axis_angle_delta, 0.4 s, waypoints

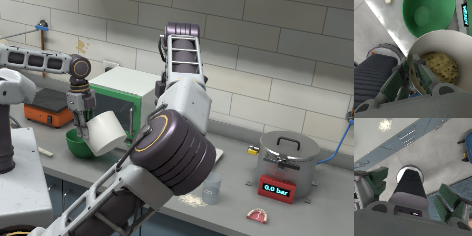R 425 64 402, 0 0 -100, 0 -100 0, 112. L 316 586 155, 9 -14 -99, 86 52 1, 11. Camera 20 -925 929, 35 84 -42, 93 -35 8

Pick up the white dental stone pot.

right position: 0.0 0.0 0.0; rotation: 0.26 -0.97 -0.01 0.1
left position: -1.6 3.2 0.6; rotation: -0.85 -0.52 0.03 25.2; gripper: 0.0
